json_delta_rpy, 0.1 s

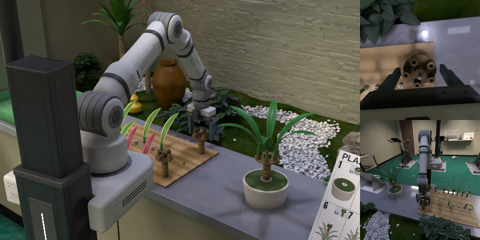R 683 -16 100, -1 0 -100, -19 -98 0, 93. Base. Camera -988 -831 999, 80 44 -41, 47 -88 -2

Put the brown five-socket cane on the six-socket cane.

{"arm": {"grip": 0.48}}
